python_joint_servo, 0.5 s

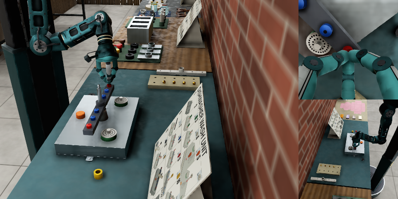R joints -51 -14 129 -41 -105 -111, 269 120 944, 0 0 -100, -84 55 0, 0, tips 0 -7 153, 6 4 153, -6 4 153. Torso joints 799. Base. Camera 1200 -617 1504, -60 64 -49, 73 68 0
arm.servo_j([-0.883, -0.239, 2.253, -0.722, -1.839, -1.942])
arm.gripper.move(0.000)
arm.move_thumb(0.000, -0.007, 0.153)
arm.move_index(0.006, 0.004, 0.153)
arm.move_middle(-0.006, 0.004, 0.153)
torso.move(0.799)
base.move(0.000, 0.000, 0.000)

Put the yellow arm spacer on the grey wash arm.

arm.servo_j([-0.805, -0.148, 2.269, -0.723, -1.842, -2.098])
arm.gripper.move(0.040)
arm.move_thumb(0.000, -0.030, 0.153)
arm.move_index(0.026, 0.015, 0.153)
arm.move_middle(-0.026, 0.015, 0.153)
